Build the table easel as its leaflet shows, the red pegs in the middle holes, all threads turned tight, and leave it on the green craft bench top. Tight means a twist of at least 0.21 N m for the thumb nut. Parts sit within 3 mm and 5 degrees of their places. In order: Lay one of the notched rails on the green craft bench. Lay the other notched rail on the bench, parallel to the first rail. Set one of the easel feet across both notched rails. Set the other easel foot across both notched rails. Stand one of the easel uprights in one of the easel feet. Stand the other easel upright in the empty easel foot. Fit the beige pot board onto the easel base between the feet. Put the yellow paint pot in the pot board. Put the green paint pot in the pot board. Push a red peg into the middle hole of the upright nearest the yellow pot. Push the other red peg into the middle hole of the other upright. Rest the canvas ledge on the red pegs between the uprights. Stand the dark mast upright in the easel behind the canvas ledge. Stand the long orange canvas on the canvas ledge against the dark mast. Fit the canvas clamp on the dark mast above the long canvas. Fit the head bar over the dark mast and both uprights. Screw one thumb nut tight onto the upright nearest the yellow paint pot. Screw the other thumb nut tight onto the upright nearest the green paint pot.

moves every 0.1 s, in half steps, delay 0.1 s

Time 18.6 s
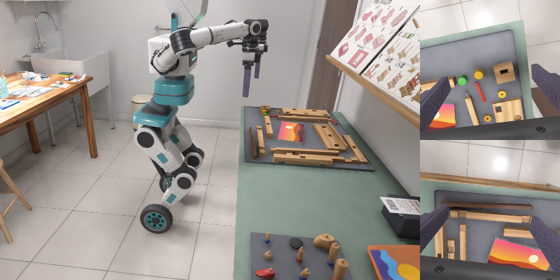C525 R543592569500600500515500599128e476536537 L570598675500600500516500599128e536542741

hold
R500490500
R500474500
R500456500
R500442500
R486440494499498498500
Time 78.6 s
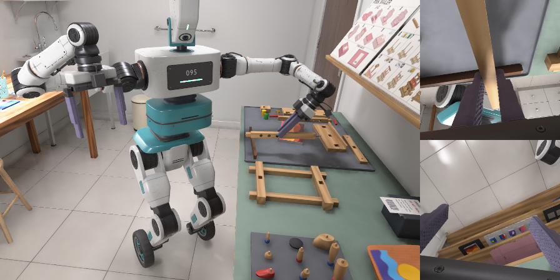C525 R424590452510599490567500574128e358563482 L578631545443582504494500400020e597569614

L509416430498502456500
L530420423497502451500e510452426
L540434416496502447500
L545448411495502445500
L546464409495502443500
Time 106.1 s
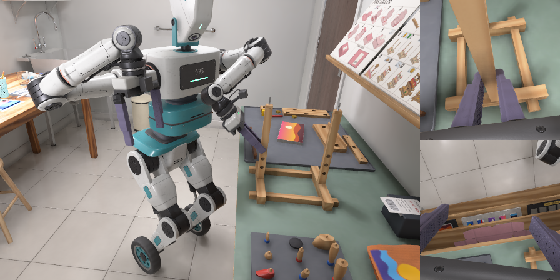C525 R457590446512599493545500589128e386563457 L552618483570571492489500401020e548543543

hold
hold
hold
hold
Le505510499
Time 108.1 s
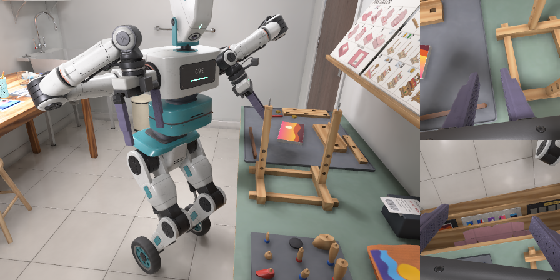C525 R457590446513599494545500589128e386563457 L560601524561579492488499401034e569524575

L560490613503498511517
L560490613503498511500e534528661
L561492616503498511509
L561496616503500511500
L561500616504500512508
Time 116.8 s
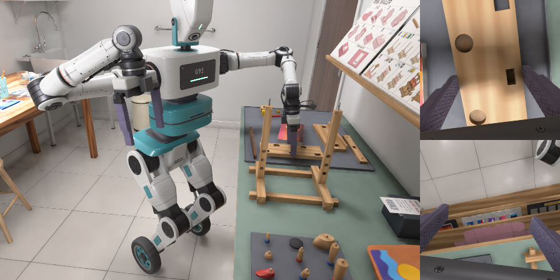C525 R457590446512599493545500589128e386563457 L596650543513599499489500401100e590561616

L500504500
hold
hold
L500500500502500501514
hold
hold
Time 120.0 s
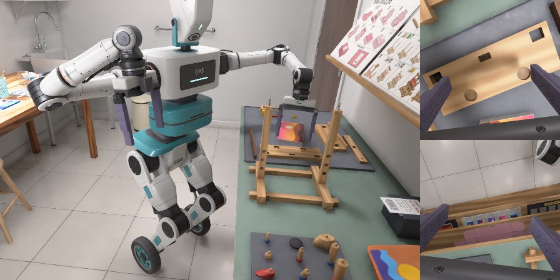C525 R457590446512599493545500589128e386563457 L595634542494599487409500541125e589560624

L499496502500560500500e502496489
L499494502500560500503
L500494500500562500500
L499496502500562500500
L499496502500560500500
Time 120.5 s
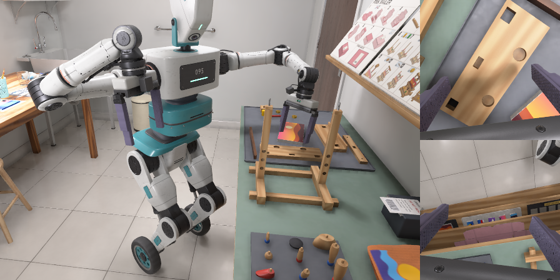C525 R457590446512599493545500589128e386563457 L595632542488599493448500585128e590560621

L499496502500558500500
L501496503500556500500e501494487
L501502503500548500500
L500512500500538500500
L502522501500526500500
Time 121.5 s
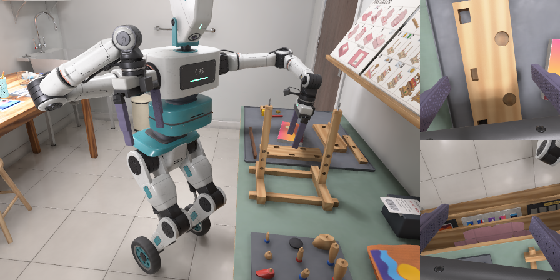C525 R457590446512599493545500589128e386563457 L595637543486599501510500599128e591562615

hold
L500518500
L497536501
L497544501
L500542500
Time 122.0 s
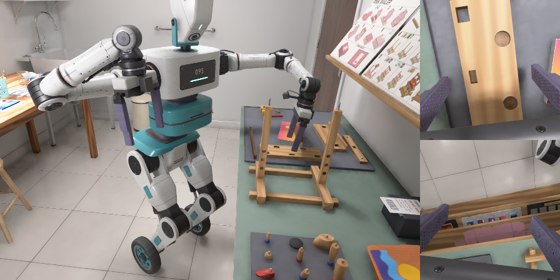C525 R457590446512599493545500589128e386563457 L594642543486599501510500600128e591564615

L500540500
L500536500
L500528500
L500518500
L500510500
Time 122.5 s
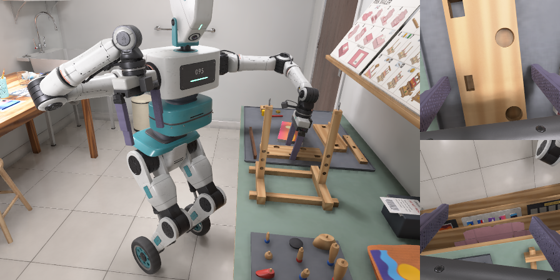C525 R457590446512599493545500589128e386563457 L595652543486599501510500600128e591568614

hold
hold
L500498500500500500460
L500498500500500500460
L500500500500500500460
L500500500500500500460
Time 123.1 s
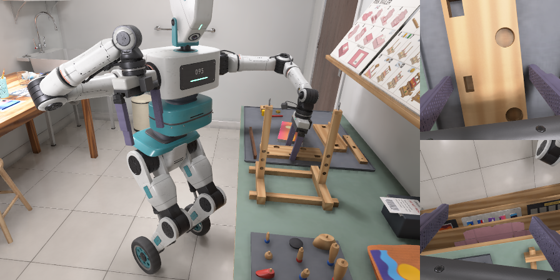C525 R457590446512599493545500589128e386563457 L595653543486599501510500600099e591568614

L500500500500500500460
L500500500500500500490
L500500500500500500490
L500500500500500500490
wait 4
L500486500
L500468500
L500450500e499476506
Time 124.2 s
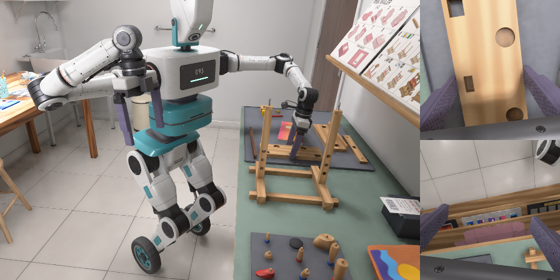C525 R457590446512599493545500589128e386563457 L595651543486599501510500600100e591568614

L498436499e498466503
L486426492
L473420484
L453424474
L440434468500502500500
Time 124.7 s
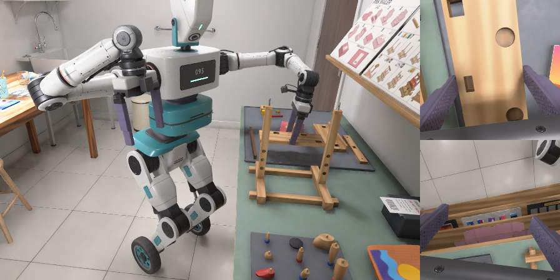C525 R457590446512599493545500589128e386563457 L588630539486599501510500600100e590559613

L440448471
L452458476
L466470482
L476480486
L488490493
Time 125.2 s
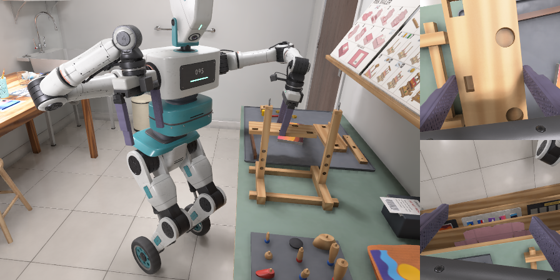C525 R457590446512599493545500589128e386563457 L577620534486599501511500599100e590554608

L497496498
hold
hold
R500496500 L502494501
R500486500e499486502 L502484501e500480500
R500472500e499470502 L500470500e498466499
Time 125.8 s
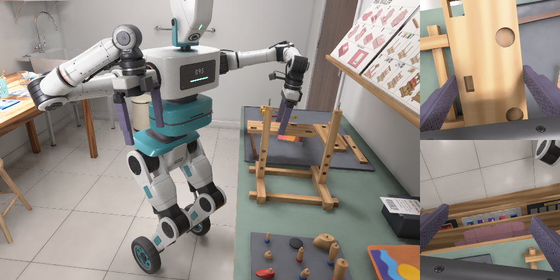C525 R457589446512599494545500589128e386563457 L576619533486599501511500599100e590554607

R499462502e500462500 L498460499e498460499
R500454500e503458499 L500454500e498460499
R500458500e503460499 L500454500e500462500
R500462500e500464500 L500460500e500464500
R498466499e500466500 L499466502e500464500
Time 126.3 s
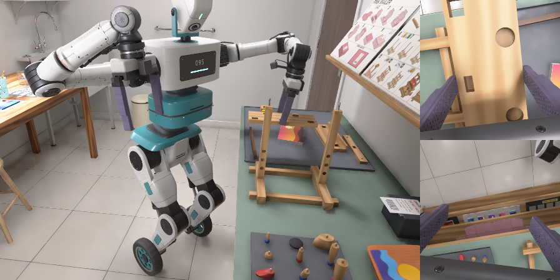C525 R457577446512599493545500589128e386551457 L576607533486599501511500599100e589542607

R500468500e500466500 L500466500e500464500
R500466500e500464500 L500464500e501464498
R500460500e500460500 L500460500e501460498
R498456499e500458500 L500454500e500456500
R497458501e500458500 L500454500e500456500
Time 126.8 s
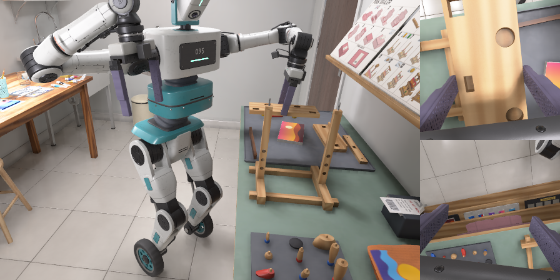C525 R457567445512599494545500589128e386543457 L576597533486599501511500599100e590533607

R500458500e499458502 L500456500e500458500
R500464500e499462502 L499464502e500460500
R500476500e496470502 L499476502e500468500
L500488500
hold
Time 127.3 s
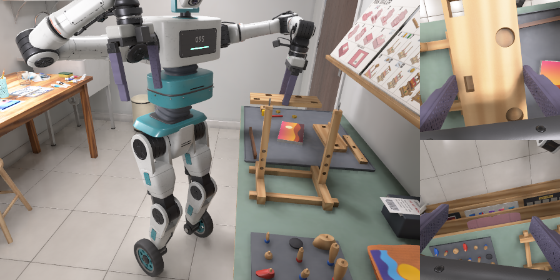C525 R457558445513599493545500589128e385532457 L576588533486599501511500599100e590522607

hold
hold
hold
L492482490
L482466480
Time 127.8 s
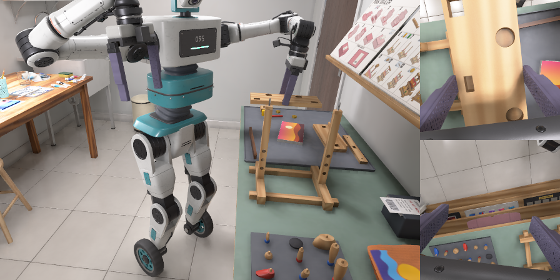C525 R457558446512599493545500589128e386532457 L576588533486599501511500599100e590522607

L470446468
L461430460
L456420453
L458424449500502500500
L465442449e477464444
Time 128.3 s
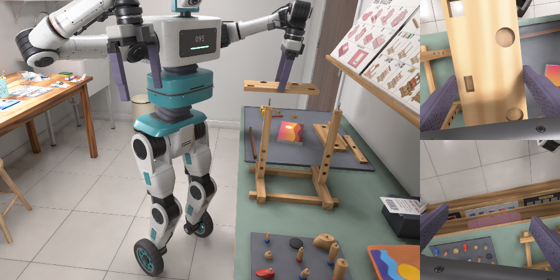C525 R457558445512599493545500589128e386532457 L566571522486599502511500599100e587515597

L476462451e479472450
L487482460
L493494468
L499498483
hold
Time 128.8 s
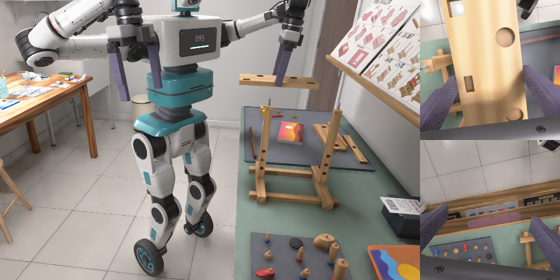C525 R457558445512599493545500589128e385532457 L562564511486599502512500599100e582509584

L500498500
hold
L502500497
L511500486
L525500470
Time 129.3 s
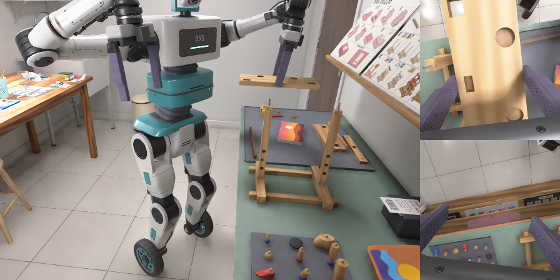C525 R457558446512599493545500589128e385532457 L563564510486599502512500599100e581509582

L537502450
L548504435
R500500500 L552504429
L551506430499498497500
L540520445
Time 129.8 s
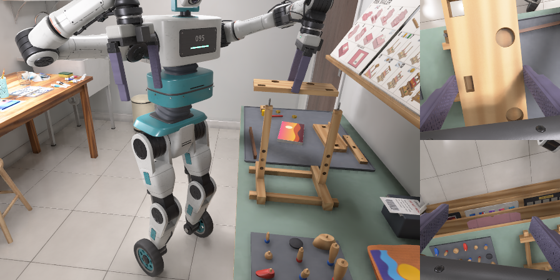C525 R457558445512599493545500589128e385532457 L574565495485599502511499599100e576512569

L527534463
L516540481
L506536494
L500526500
L500518500
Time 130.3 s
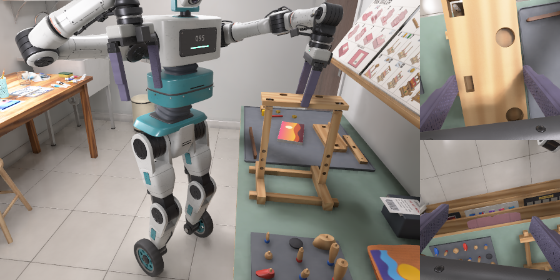C525 R457558446512599493545500589128e386532457 L579575488486599502511500599100e571518559

L500514500
L500508500
L500502500
hold
hold
L500518500
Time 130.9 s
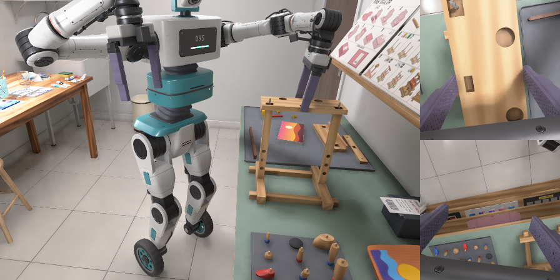C525 R457558446512599493545500589128e385532457 L579578488486599502511500599100e572520559

L499542502
L499568502
L500582500
L500590500
L500592500e506542501
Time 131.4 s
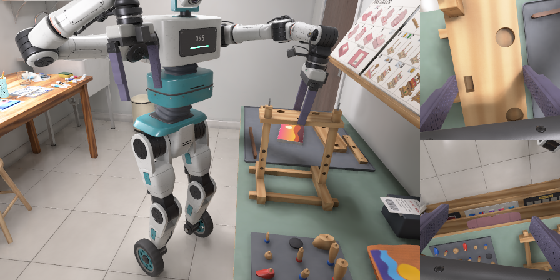C525 R457558446512599493545500589128e385532457 L579594488486599502511500599100e575529561

L500592500e502540497
L500592500e499544497
L500590500e496546495
L500590500e492548490
L500590500e487550490
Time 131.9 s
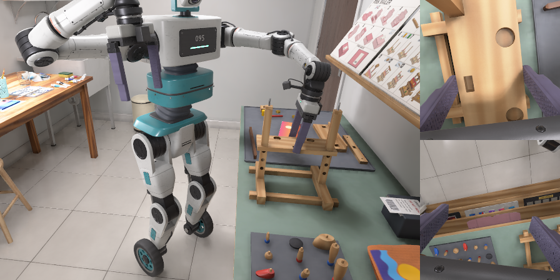C525 R457558446512599493545500589128e385532457 L579621488486599502511500599100e574542559

L500588500e484550488
L500576500e482544487
L500562500e483536490
L501544498e484526492
L500530500e488518493
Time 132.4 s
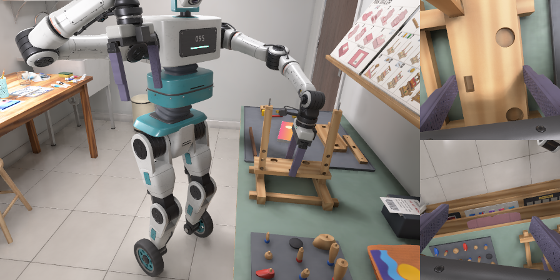C525 R457558446512599493545500589128e386532457 L579642488486599502511500599100e569553556

L500516500
L500508500
hold
L500500500
hold
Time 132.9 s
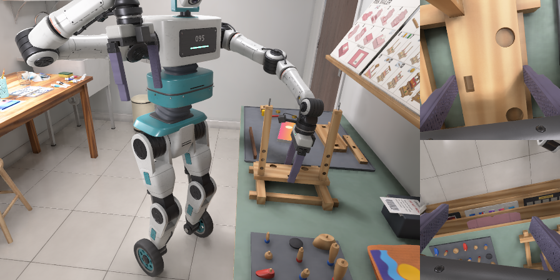C525 R457558446512599493545500589128e385532457 L579646488486599501511500599100e568555555

hold
L500502500500500500514
hold
hold
hold
hold
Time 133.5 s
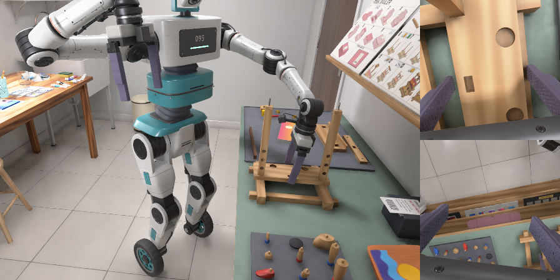C525 R457558446512599493545500589128e385532457 L579646488486599501511500599114e567555555

hold
L500490500
L500476500
L502458504
L500446512500498500500
L502450536500496500500
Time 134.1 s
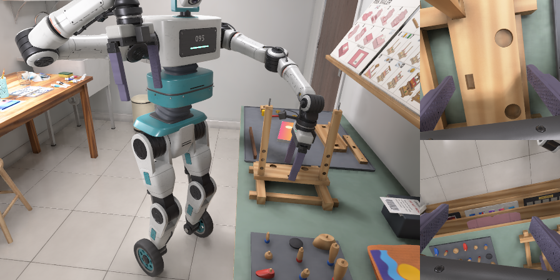C525 R457558446512599493545500589128e385532457 L579641488486599502511500599114e570552556

L503468569499494497500
L503484600499492497500
L503492619500490500500
L503496628501490498500
L502496629501490498500e534472618
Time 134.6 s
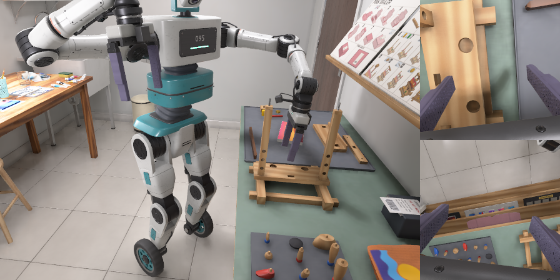C525 R457558446513599494545500589128e386532457 L580633509488599500504501600114e586542581

L502496629503490499488
L504498629503488499500
L505498629503488499478
L503498630503490499500
L503498630501490498473
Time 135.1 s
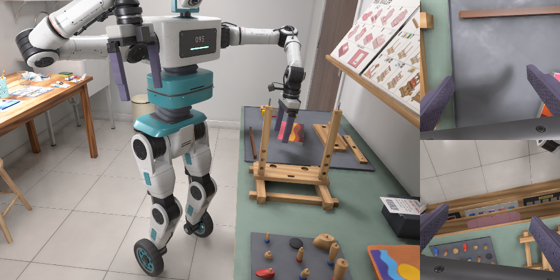C525 R457558446513599494545500589128e386532457 L581631544491600498493501600108e591537615

L504498629502490497500
L505496629504490498490e449500621
L504498629504490498500
L505498629503490499489
L505498629503488499500
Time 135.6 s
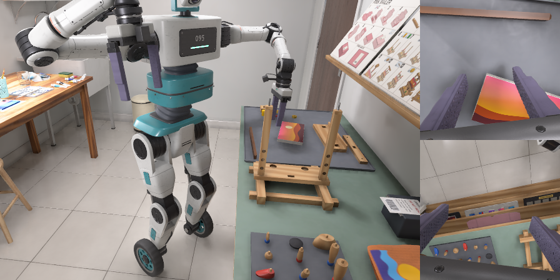C525 R457558445513599493545500589128e385532457 L582630580494600498484501599071e578537651

L506496627502488497490
L505496629502490497500e380524587
L505496629504490498490
L504498629504488498500
L503498630504488498500
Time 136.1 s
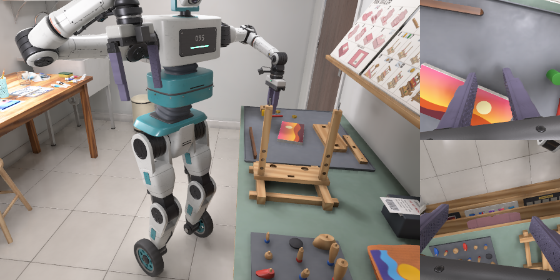C525 R457558446513599494545500589128e385532457 L583629619497600498473501596040e540543680

L505496629502488497500e396502529
L505496624502490497500e413502518
L505498617504490498500e431500510
L503504600504492498500
L504512579501494498500
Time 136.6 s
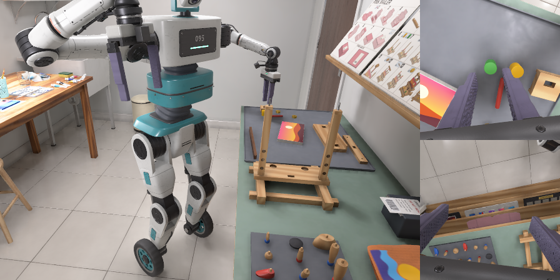C525 R457558446513599493545500589128e385532457 L584629653499600499463500593040e518543685

L502522550501496498500
L501530522
L501524505
hold
L500502500
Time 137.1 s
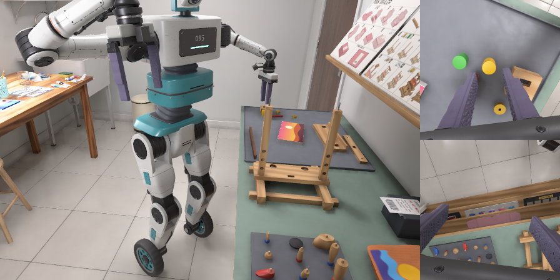C525 R457558446512599493545500589128e385532457 L585634662500600500461500592040e517543685

hold
hold
L499518497e505510499
L499536497e511518497
L501542498500498500500
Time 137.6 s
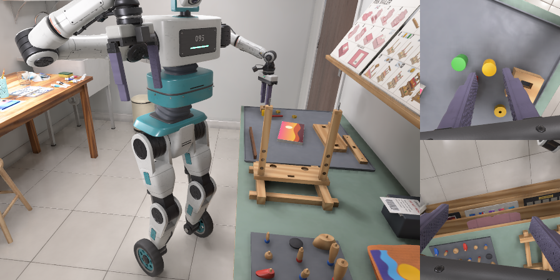C525 R457558446512599494545500589128e385532457 L584637662500600500461500592040e517544685

L501542498
L501540498
L500536500
L499528502e505510499
L500518500e504514498
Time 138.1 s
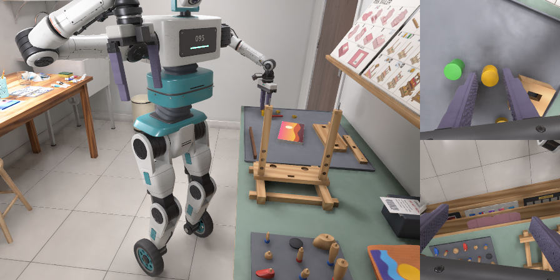C525 R457558446512599493545500589128e385532457 L585648662500600500460500592040e521546685

L501508498e503504499
hold
L499500502
L500500500500500500481
hold
hold
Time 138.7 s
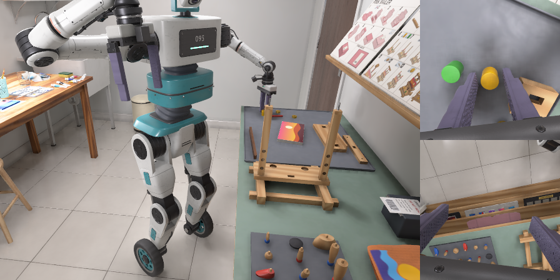C525 R457558446512599493545500589128e386532457 L585650661500600500460500592040e522548684

hold
hold
hold
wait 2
L500484500
L500466500
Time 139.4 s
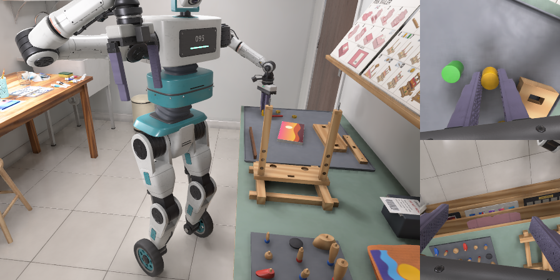C525 R457558446512599493545500589128e386532457 L585650661500600500460500592026e522548684

L500450500e482488503
L500440496e482488503
L501440471500494500500e495488501
L504448442500488500500e515496498
L510468410500480500500e540502496
